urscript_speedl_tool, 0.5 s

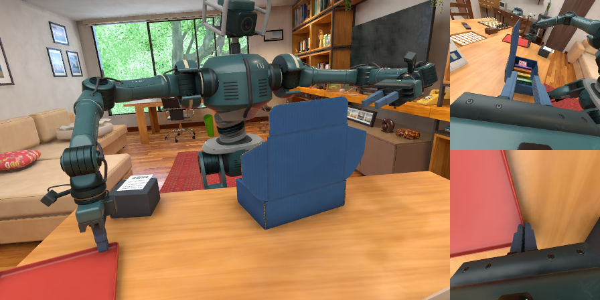R -313 361 507, 0 100 0, -34 0 94, 3. L 414 111 734, -89 30 -34, -36 -1 93, 32. Base. Camera 377, -2 29 96, 100 7 0

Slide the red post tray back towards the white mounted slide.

speedl(in_tool([-0.053, -0.124, 0.001, -0.01, 0.01, 0.55]), a=5) # right
rq_move(245) # right
speedl(in_tool([0.000, 0.000, 0.000, 0.00, 0.00, 0.00]), a=5) # left
rq_move(182) # left
set_base([0.000, 0.000, 0.000])
